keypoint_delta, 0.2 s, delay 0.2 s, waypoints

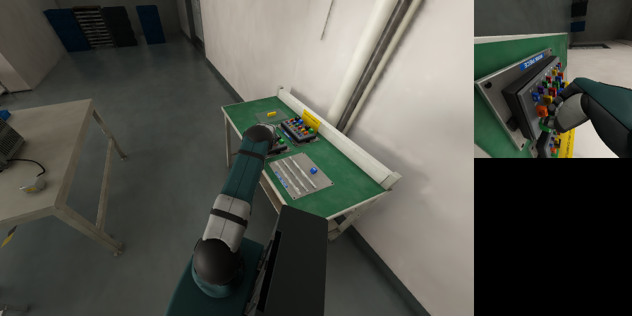R 247 737 852, 65 71 28, -38 -1 92, 7, tips 15 31 125, 16 63 126, 6 44 73. Base. Head -68 46. Camera 1618, 0 72 69, 100 0 0

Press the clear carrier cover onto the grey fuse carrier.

R500489501499498503502499494t500498500i500502500m500500501 B500500500 E501500
